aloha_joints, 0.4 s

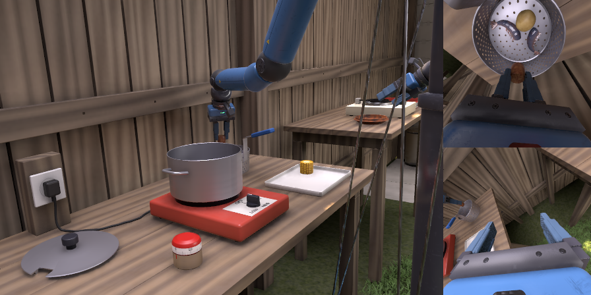R joints 38 -11 111 52 -80 133, 463 -296 233, 69 44 -57, 30 -90 -32, 94. L joints 12 26 61 6 -71 -18, 644 310 132, 29 -3 -96, 10 100 -1, 28. Torso joints 800. Base. Camera -745 715 423, 94 -27 -23, -29 -96 -6
[0.203, 0.458, 1.073, 0.098, -1.247, -0.317, 0.30, 0.664, -0.184, 1.933, 0.903, -1.398, 2.317, 1.00, 0.800, 0.000, 0.000, 0.000]

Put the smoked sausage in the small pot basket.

[0.202, 0.474, 0.977, 0.100, -1.168, -0.324, 0.29, 0.664, -0.183, 1.932, 0.902, -1.398, 2.318, 1.00, 0.800, 0.000, 0.000, 0.000]
